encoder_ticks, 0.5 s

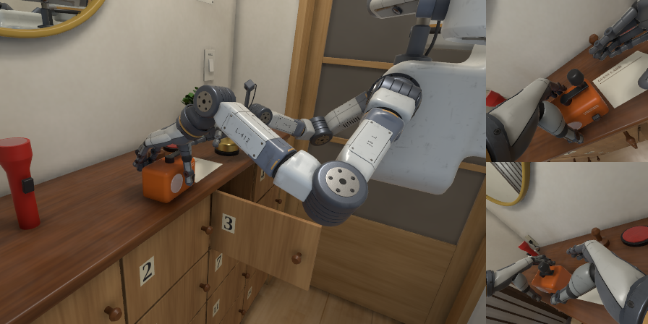R joints 47 -2 -55 81 -146 33 -97, 486 250 1004, -10 95 -30, 100 10 -1, 96, tips 15 -8 124, 21 102 125, 4 102 125, -12 103 122, -27 99 104. L joints 14 62 5 105 58 -72 14, 476 375 961, 12 -4 -99, -99 -4 -12, 96, tips 15 10 123, 21 -106 124, 4 -102 125, -13 -103 122, -27 -100 104. Torso joints 558. Camera 63 857 1245, 40 -84 -37, -89 -45 8
2577,2027,1420,2973,391,2427,949,96,15,-8,124,21,102,125,4,102,125,-12,103,122,-27,99,104,2204,2748,2108,3240,2708,1234,2205,96,15,10,123,21,-106,124,4,-102,125,-13,-103,122,-27,-100,104,558

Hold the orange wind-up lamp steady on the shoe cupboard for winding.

2616,1949,1323,2834,280,2334,1096,96,15,-8,124,21,102,125,4,102,125,-13,103,122,-27,99,104,2204,2748,2108,3240,2709,1234,2205,96,15,9,124,21,-106,124,4,-102,125,-12,-103,122,-28,-101,104,557
